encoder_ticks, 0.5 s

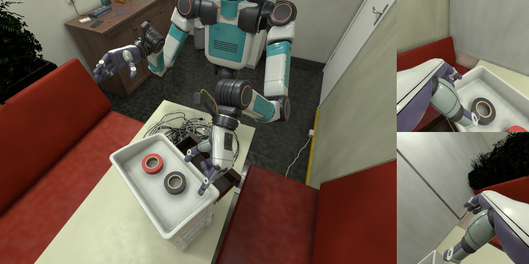R joints 18 24 -6 142 -5 -76 106, 514 -221 466, 87 46 -17, 48 -87 10, 93, tips 15 -10 122, 21 103 119, 4 105 123, -13 105 119, -28 101 98. L joints 50 18 -22 97 11 -86 84, 685 156 392, 51 -47 -72, -68 -74 0, 50, tips 15 0 122, 16 -94 121, 6 -36 87, -9 -32 78, -18 -32 70. Torso joints 552. Camera 851 257 826, -53 -28 -80, -44 90 -2
2251,2319,1984,3663,1987,1187,3252,93,15,-10,122,21,103,119,4,105,123,-13,105,119,-28,101,98,2616,2251,1801,3149,2171,1066,3004,50,15,0,122,16,-94,121,6,-36,87,-9,-32,78,-18,-32,70,552

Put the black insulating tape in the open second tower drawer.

2251,2319,1983,3664,1987,1186,3252,93,15,-10,122,21,103,119,4,105,123,-13,105,119,-28,101,98,2610,2222,1764,3078,2216,1170,2955,51,16,1,122,16,-94,121,7,-37,86,-9,-32,78,-17,-32,70,551
